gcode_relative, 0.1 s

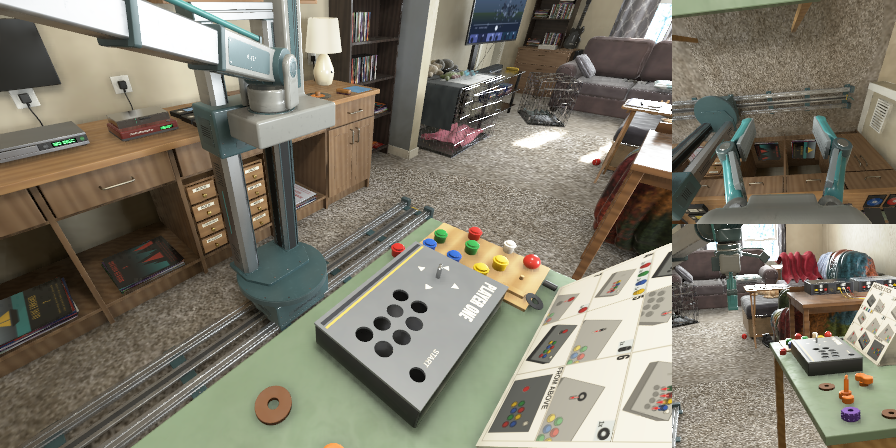R 451 -759 349, 0 0 -100, -5 -100 0, 73. Base. Camera 1004 -672 513, -57 60 -57, 72 69 1

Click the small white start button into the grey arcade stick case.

G91 G1 X12.1 Y20.3 Z-5.5 A0.0 B0.0 C-1.1 S33.7
